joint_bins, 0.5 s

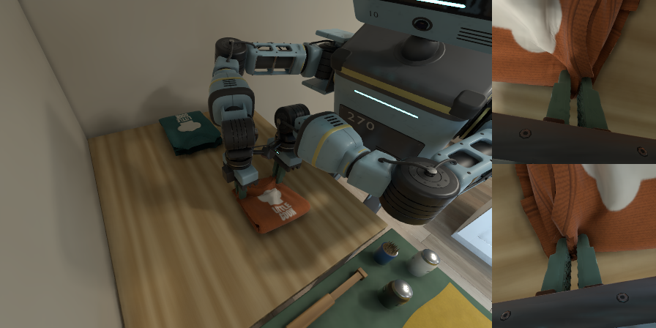R joints 123 33 -103 95 -83 76 -109, 524 -147 23, -7 7 -100, 19 98 6, 9. L joints 113 -8 -93 90 79 -92 88, 393 -123 23, 7 5 -100, -19 -98 -6, 9. Torso joints 356. Base. Camera 824 160 536, -52 -52 -68, -75 65 8

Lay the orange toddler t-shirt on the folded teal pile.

137 124 134 126 136 141 129 9 135 134 140 136 136 120 129 10 128 128 128 128
